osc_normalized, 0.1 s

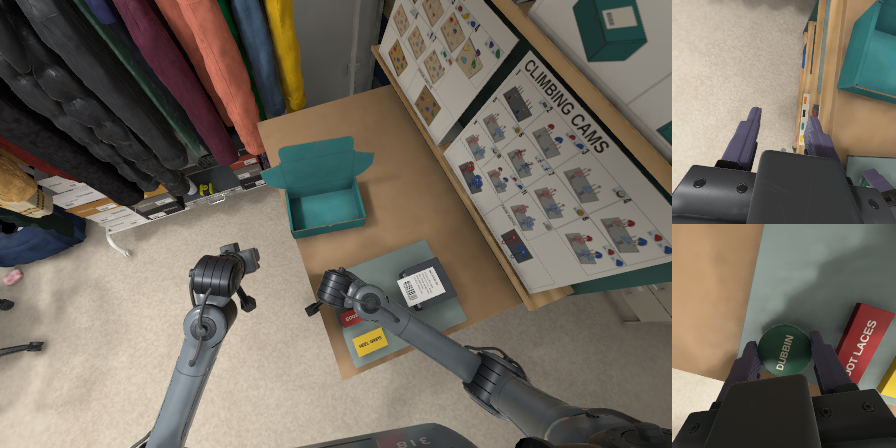R 323 -50 43, 12 -15 -98, -78 -63 0, 56. L 418 198 179, 41 5 -91, 12 -99 0, 50. Base. Head -9 69. Camera 215 -8 855, 36 -5 -93, -15 -99 0

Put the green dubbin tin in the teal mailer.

[-0.002, 0.000, 0.048, 0.000, 0.000, 0.000, 0.02, 0.000, 0.000, 0.000, 0.000, 0.000, 0.000, -0.06, 0.000, 0.000, 0.000, 0.000, 0.000]
